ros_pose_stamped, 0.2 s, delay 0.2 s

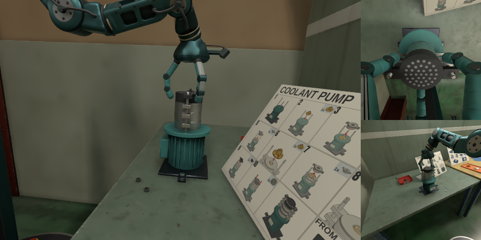R 598 14 222, 0 0 -100, -58 -81 0, 90, tips 0 -53 152, 46 27 153, -46 27 152. Base. Camera 580 -582 287, -1 97 -23, 100 2 5
pose: {position: {x: 0.5980, y: 0.0140, z: 0.2220}, orientation: {x: -0.952, y: 0.306, z: -0.002, w: 0.002}}
gripper: {position: 0.0899}
thumb: {thumb_x: 0.0000, thumb_y: -0.0530, thumb_z: 0.1525}
index: {index_x: 0.0461, index_y: 0.0266, index_z: 0.1525}
middle: {middle_x: -0.0464, middle_y: 0.0268, middle_z: 0.1523}
base: {forward: 0.0000, left: 0.0000, turn_left: 0.000}

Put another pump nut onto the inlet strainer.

pose: {position: {x: 0.5978, y: 0.0141, z: 0.2460}, orientation: {x: -0.952, y: 0.306, z: -0.002, w: 0.002}}
gripper: {position: 0.0902}
thumb: {thumb_x: 0.0000, thumb_y: -0.0524, thumb_z: 0.1524}
index: {index_x: 0.0461, index_y: 0.0267, index_z: 0.1526}
middle: {middle_x: -0.0459, middle_y: 0.0269, middle_z: 0.1523}
base: {forward: 0.0001, left: 0.0000, turn_left: 0.000}
